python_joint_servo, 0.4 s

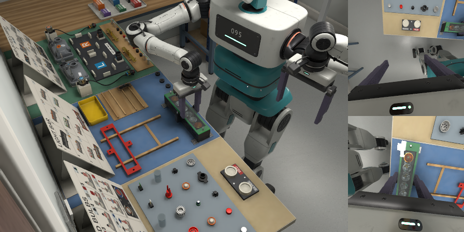R joints 75 25 -85 122 -103 96 18, 323 -58 897, 1 0 -100, 98 -22 1, 57. L joints 170 82 -126 131 -52 115 -126, 241 339 1143, 0 0 -100, 0 -100 0, 128. Torso joints 381. Base. Camera 1039 650 1908, -46 -52 -72, -73 68 -2
right.servo_j([1.309, 0.444, -1.490, 2.126, -1.797, 1.670, 0.308])
right.gripper.move(0.057)
left.servo_j([2.959, 1.429, -2.193, 2.282, -0.914, 2.012, -2.195])
left.gripper.move(0.128)
torso.move(0.381)
base.move(0.000, 0.000, 0.000)

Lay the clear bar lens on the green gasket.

right.servo_j([1.290, 0.444, -1.510, 2.115, -1.824, 1.653, 0.302])
right.gripper.move(0.048)
left.servo_j([2.957, 1.428, -2.194, 2.280, -0.916, 2.011, -2.197])
